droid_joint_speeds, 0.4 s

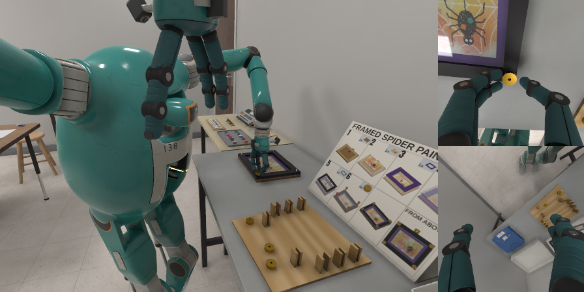R joints 96 81 -47 107 115 -116 -33, 370 -287 1195, 0 0 -100, 0 100 0, 126, tips 0 -75 146, 12 74 147, -12 74 147. L joints 84 85 -110 128 -107 52 16, 305 318 813, 0 -2 -100, 67 -74 2, 29, tips 0 23 145, 12 -23 147, -12 -22 147. Torso joints 484. Base. Camera 529 -545 1264, -39 84 -37, 91 42 -1

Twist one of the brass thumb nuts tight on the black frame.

[0.01, 0.01, 0.01, 0.00, 0.01, -0.01, 0.01, 0.00, 0.000, 0.000, 0.000, 0.000, 0.000, 0.000, 0.000, 0.000, 0.000, -0.11, 0.02, 0.17, -0.01, 0.04, 0.09, 2.14, 0.78, 0.000, 0.000, 0.000, 0.000, 0.000, 0.000, 0.000, 0.000, 0.000, -0.003, 0.000, 0.000, 0.000]
